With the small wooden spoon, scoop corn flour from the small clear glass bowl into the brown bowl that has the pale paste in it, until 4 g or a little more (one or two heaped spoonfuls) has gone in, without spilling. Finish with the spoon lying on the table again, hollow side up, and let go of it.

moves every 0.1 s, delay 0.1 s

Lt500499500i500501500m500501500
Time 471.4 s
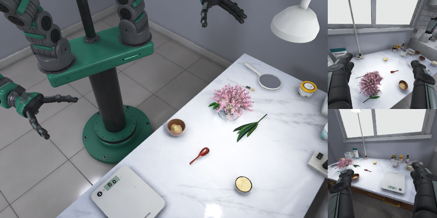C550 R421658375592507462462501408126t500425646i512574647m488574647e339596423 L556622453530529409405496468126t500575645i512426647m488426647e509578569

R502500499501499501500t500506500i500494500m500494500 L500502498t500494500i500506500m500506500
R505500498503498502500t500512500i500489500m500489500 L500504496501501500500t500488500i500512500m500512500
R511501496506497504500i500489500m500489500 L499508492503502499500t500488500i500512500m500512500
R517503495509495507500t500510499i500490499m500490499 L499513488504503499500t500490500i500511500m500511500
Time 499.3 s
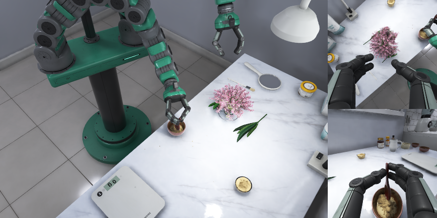C550 R521697401524522406404496474000t500501640i512518647m488518647e479624478 L569659458519586453402517493039t500529645i512473647m488473647e508564512

hold
hold
hold
hold
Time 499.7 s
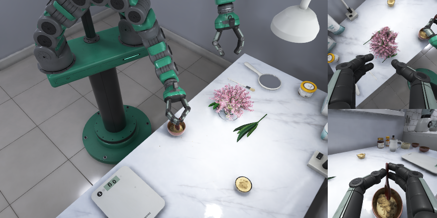C550 R521697401524522406404496474000t500501640i512518647m488518647e479624478 L569659458519586453402517493039t500529645i512473647m488473647e508564512

hold
hold
hold
hold
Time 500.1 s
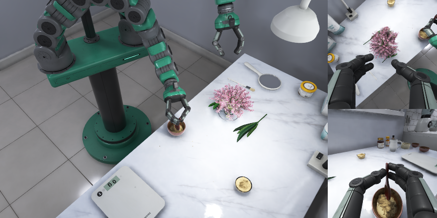C550 R521697401524522406404496474000t500501640i512518647m488518647e479624478 L569659458519586453402517493039t500529645i512473647m488473647e508564512

hold
hold
hold
hold
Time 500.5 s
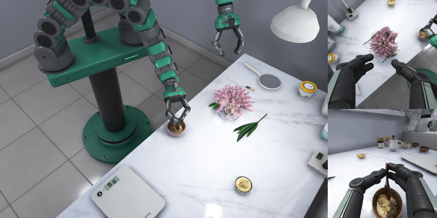C550 R521697401524522406404496474000t500501640i512518647m488518647e479624478 L569659458519586453402517493039t500529645i512473647m488473647e508564512

hold
hold
hold
hold
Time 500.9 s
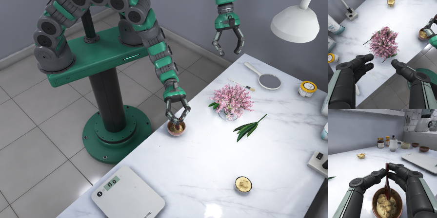C550 R521697401524522406404496474000t500501640i512518647m488518647e479624478 L569659458519586453402517493039t500529645i512473647m488473647e508564512

hold
hold
hold
hold
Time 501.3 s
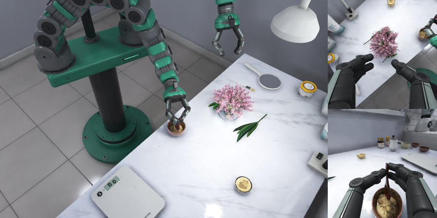C550 R521697401524522406404496474000t500501640i512518647m488518647e479624478 L569659458519586453402517493039t500529645i512473647m488473647e508564512

hold
hold
hold
hold
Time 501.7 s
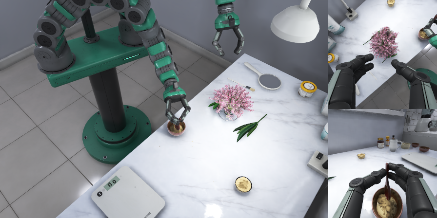C550 R521697401524522406404496474000t500501640i512518647m488518647e479624478 L569659458519586453402517493039t500529645i512473647m488473647e508564512

hold
hold
hold
hold
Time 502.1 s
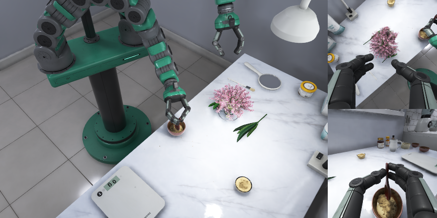C550 R521697401524522406404496474000t500501640i512518647m488518647e479624478 L569659458519586453402517493039t500529645i512473647m488473647e508564512

hold
hold
hold
hold
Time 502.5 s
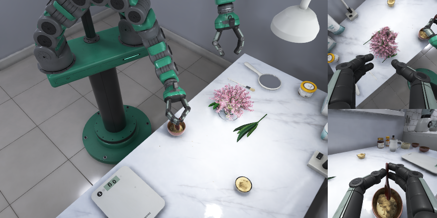C550 R521697401524522406404496474000t500501640i512518647m488518647e479624478 L569659458519586453402517493039t500529645i512473647m488473647e508564512

hold
hold
hold
hold
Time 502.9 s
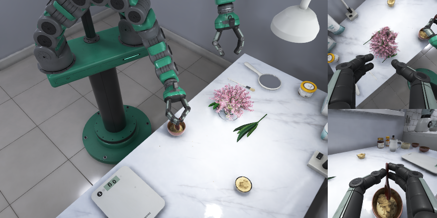C550 R521697401524522406404496474000t500501640i512518647m488518647e479624478 L569659458519586453402517493039t500529645i512473647m488473647e508564512

hold
hold
hold
hold
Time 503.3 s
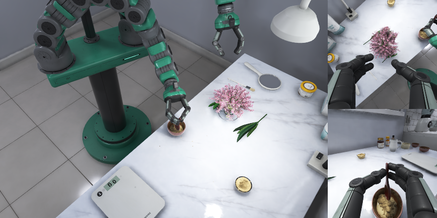C550 R521697401524522406404496474000t500501640i512518647m488518647e479624478 L569659458519586453402517493039t500529645i512473647m488473647e508564512

hold
hold
hold
hold
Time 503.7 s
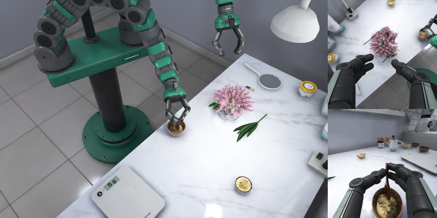C550 R521697401524522406404496474000t500501640i512518647m488518647e479624478 L569659458519586453402517493039t500529645i512473647m488473647e508564512

hold
hold
hold
hold
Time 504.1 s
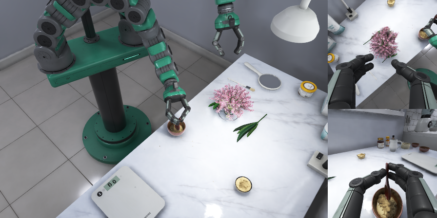C550 R521697401524522406404496474000t500501640i512518647m488518647e479624478 L569659458519586453402517493039t500529645i512473647m488473647e508564512

hold
hold
hold
hold
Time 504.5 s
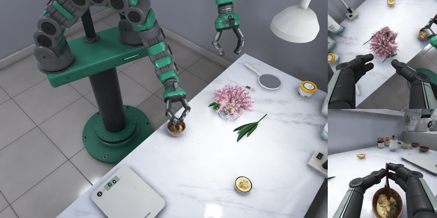C550 R521697401524522406404496474000t500501640i512518647m488518647e479624478 L569659458519586453402517493039t500529645i512473647m488473647e508564512

hold
hold
hold
hold
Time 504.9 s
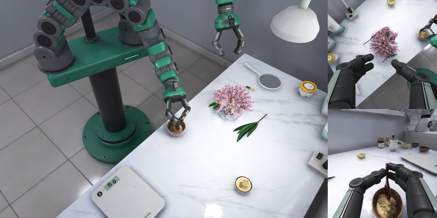C550 R521697401524522406404496474000t500501640i512518647m488518647e479624478 L569659458519586453402517493039t500529645i512473647m488473647e508564512

hold
hold
hold
hold
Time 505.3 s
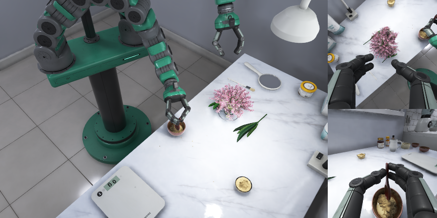C550 R521697401524522406404496474000t500501640i512518647m488518647e479624478 L569659458519586453402517493039t500529645i512473647m488473647e508564512

hold
R501495499
R502489497
R507485491500499499500
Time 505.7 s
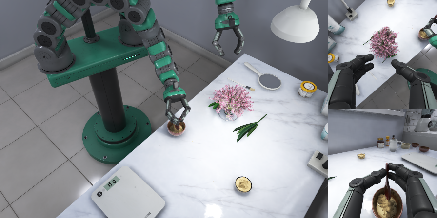C550 R521696401524522406404495474000t500501640i512518647m488518647e478623477 L569659458519586453402517493039t500529645i512473647m488473647e508564512

R513484484500497498500
R522488474500495497500
R529494466499493495500
R532498462499492494500
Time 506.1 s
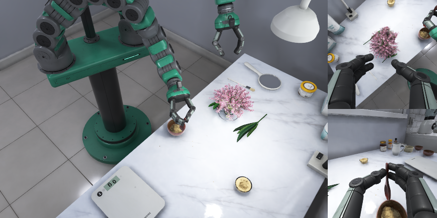C550 R528690392529521407405498470000t500501640i512518647m488518647e478622469 L569659458519586453402517493039t500529645i512473647m488473647e508564512

R532500460499491495500
R533501460500490495500
R533500459500491494500
R532500459500491494500
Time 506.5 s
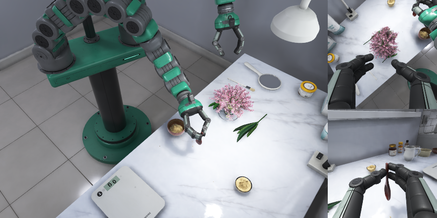C550 R541690377540518410408505460000t500501640i512518647m488518647e480626459 L569659458519586453402517493039t500529645i512473647m488473647e508564512

R533500460499490494500
R533501459499490495500
R533500459499491495500
R532501459499491494500
